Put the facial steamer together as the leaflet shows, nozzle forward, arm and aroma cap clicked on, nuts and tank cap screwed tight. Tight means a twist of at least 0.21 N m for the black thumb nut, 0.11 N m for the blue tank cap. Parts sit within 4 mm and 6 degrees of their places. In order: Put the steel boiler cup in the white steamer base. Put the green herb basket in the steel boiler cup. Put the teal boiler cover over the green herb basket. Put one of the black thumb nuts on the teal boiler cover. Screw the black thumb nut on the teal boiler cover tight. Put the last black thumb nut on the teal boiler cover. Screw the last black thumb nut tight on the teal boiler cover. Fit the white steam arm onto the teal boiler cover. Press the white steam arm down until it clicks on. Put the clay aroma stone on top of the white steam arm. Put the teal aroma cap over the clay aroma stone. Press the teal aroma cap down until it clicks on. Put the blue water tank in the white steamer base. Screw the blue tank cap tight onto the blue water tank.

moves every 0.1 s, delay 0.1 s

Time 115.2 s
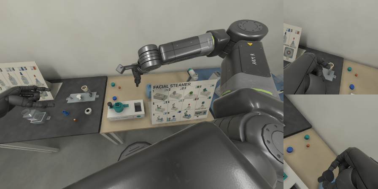C554 R492597343500600500455500590011t515529624i515566625m506545563r489542556l478542551e582538335 L407579303556570544562500422054t516500625i515407626m506456574r490460566l478461559e373557187 E477554

R469543485500469501500t500510497r500501500e484520508 Le500500499
R473548486500469501500e486523506
R477553488500470501500e486527505
R479550490500473501500
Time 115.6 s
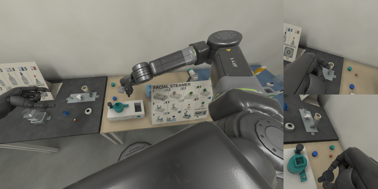C554 R479616336500600500421500562012t515528624i515566625m506545563r490543556l478542551e574546338 L407580303556570544562500422054t516500625i515407626m506456574r490460566l478461559e373558187 E477554

R486545494500480501500
R493535497500490501500
R499522500500497501500
hold
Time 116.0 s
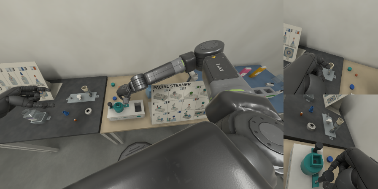C554 R473633334500600499409500541012t515528624i515566625m506545563r490543556l478542551e568557340 L407580303556570544562500422054t516500625i515407626m506456574r490460566l478461559e373558187 E477554

R502502501500500500500
hold
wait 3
R502499501
hold
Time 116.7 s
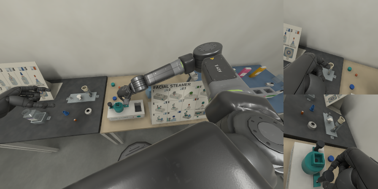C554 R473634334500600499409500541012t515528624i515566625m506545563r490543556l478542551e568558340 L407580303556570544562500422054t516500625i515407626m506456574r490460566l478461559e373558187 E477554

hold
hold
R501500500501500502500
R502501500502500503500
R502503500502500504500
